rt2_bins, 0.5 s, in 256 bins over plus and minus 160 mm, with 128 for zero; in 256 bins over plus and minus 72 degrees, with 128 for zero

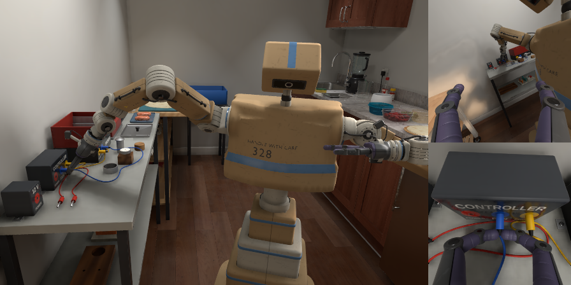R 295 -736 36, 20 -56 -80, -94 -33 0, 2, tips 0 -9 129, 0 10 130. L 257 154 215, 7 -99 -7, -96 -5 -27, 126, tips 0 75 146, 0 -74 147. Base. Camera 1151 4 525, -92 -22 -34, -24 97 3

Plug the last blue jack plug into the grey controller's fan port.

0 126 136 131 128 128 128 212 128 101 145 128 164 155 129 126 128 128 128 128 0 128 128 128 128 128 128 128 128 128
